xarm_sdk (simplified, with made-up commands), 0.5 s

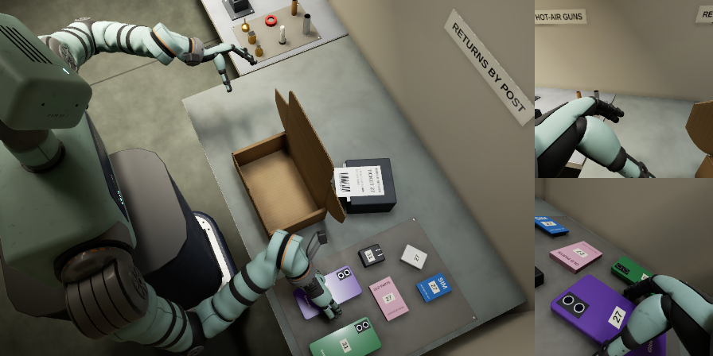R 418 -350 17, 29 0 -96, 1 -100 0, 81, tips 13 -10 103, 18 89 104, 3 90 105. L 442 199 159, 35 -61 -71, -87 -50 0, 81, tips 13 10 103, 18 -89 104, 3 -89 105. Base. Camera 269 -419 1019, 13 36 -92, 91 -40 -3
right.set_servo_cartesian([417.7, -349.7, 17.4, 180.0, -17.1, 0.7])
right.set_gripper_position(850)
right.move_thumb(12.7, -10.4, 103.3)
right.move_index(17.8, 89.0, 104.3)
right.move_middle(3.4, 89.7, 105.3)
left.set_servo_cartesian([441.5, 199.0, 159.2, 179.8, -44.9, -59.8])
left.set_gripper_position(850)
left.move_thumb(12.8, 10.3, 103.3)
left.move_index(17.8, -89.0, 104.3)
left.move_middle(3.4, -89.5, 105.3)
base.move(0.0, 0.0, 0.0)

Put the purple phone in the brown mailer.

right.set_servo_cartesian([417.5, -350.0, 17.7, 180.0, -17.1, 0.7])
right.set_gripper_position(770)
right.move_thumb(12.8, -2.1, 104.0)
right.move_index(17.7, 81.5, 105.1)
right.move_middle(3.4, 82.0, 105.2)
left.set_servo_cartesian([441.3, 199.2, 159.1, 179.9, -44.9, -59.9])
left.move_thumb(12.7, 10.2, 103.3)
base.move(-0.2, 0.0, 0.0)
